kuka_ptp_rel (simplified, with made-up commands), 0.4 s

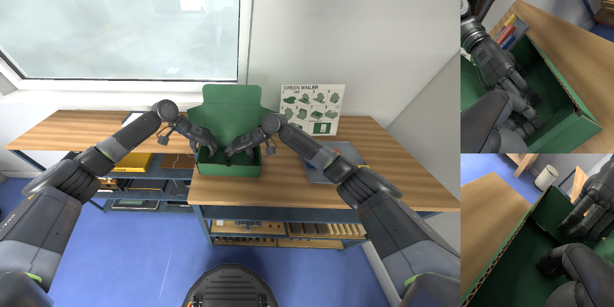R joints 68 24 -61 75 86 -69 -49, 550 -40 16, 6 1 -100, 5 100 2, 88, tips 15 -7 124, 21 96 126, 4 96 125, -12 99 121, -28 99 105. L joints 73 32 -63 75 96 -74 -60, 555 109 53, 10 0 -99, 6 100 0, 36, tips 15 -21 124, 21 -72 125, 4 -73 125, -13 -73 122, -28 -75 109. Torso joints 233. Base. Head 0 42. Camera 122 1 520, 68 0 -73, 0 -100 0

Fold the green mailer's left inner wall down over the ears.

R: GRIP(85.3)
R: SET_thumb({thumb_x 0.8, thumb_y -4.6, thumb_z -0.4})
R: SET_index({index_x 0.9, index_y 3.2, index_z -0.1})
R: SET_middle({middle_x 0.1, middle_y 1.9, middle_z -1.2})
L: PTP_REL {A1 -0.59, A2 0.24, A3 0.05, A4 -0.27, A5 -0.05, A6 0.26, A7 -0.78}
L: GRIP(30.5)
L: SET_thumb({thumb_x 0.3, thumb_y -3.9, thumb_z 0.2})
L: SET_index({index_x 0.1, index_y -1.5, index_z 0.0})
L: SET_middle({middle_x 0.0, middle_y 2.7, middle_z 0.0})
L: SET_ring({ring_x 0.0, ring_y 6.8, ring_z 0.0})
L: SET_little({little_x -0.2, little_y 7.1, little_z 0.2})
